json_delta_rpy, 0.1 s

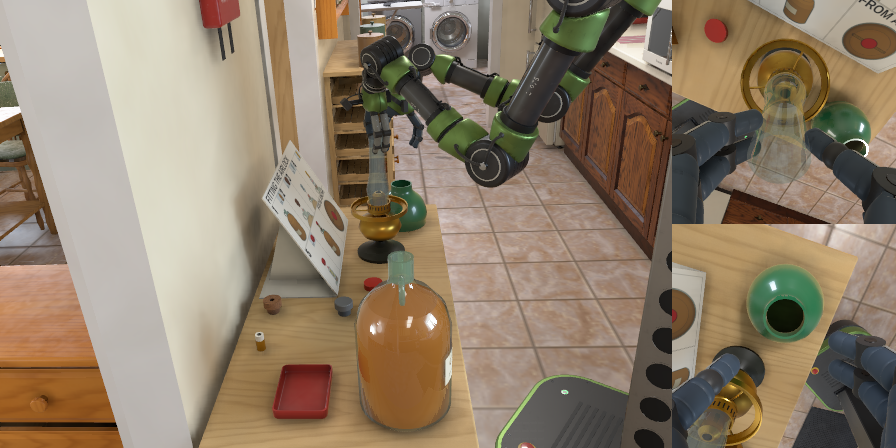R 642 -29 242, 1 0 -100, -54 -84 -1, 66, tips 0 -42 145, 12 41 146, -12 41 146. L 584 161 306, 0 0 -100, 83 -56 0, 31, tips 0 23 145, 12 -24 146, -12 -24 147. Base. Camera -273 1306 777, 60 -68 -43, -77 -63 -7

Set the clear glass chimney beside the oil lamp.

{"right": {"position": {"x": -4.1, "y": 14.0, "z": -2.4}, "rotation": {"roll": 0.0, "pitch": 0.0, "yaw": 0.2}, "grip": 0.39, "thumb": {"thumb_x": 0.0, "thumb_y": -2.8, "thumb_z": 0.0}, "index": {"index_x": 0.0, "index_y": 3.5, "index_z": 0.0}, "middle": {"middle_x": 0.0, "middle_y": 3.5, "middle_z": 0.0}}, "left": {"position": {"x": 0.0, "y": -0.1, "z": 13.8}, "grip": 0.12}}
